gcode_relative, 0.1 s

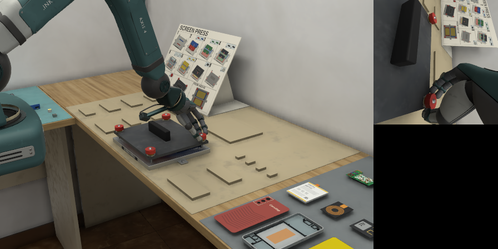R 625 109 56, 37 -35 -86, 70 71 1, 31, tips 15 24 124, 23 70 125, 6 70 125. Base. Camera -45 -924 568, 48 80 -36, 85 -53 -3

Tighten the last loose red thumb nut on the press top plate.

G91 G1 X0.0 Y0.0 Z0.0 A0.0 B0.0 C0.0 S31.0
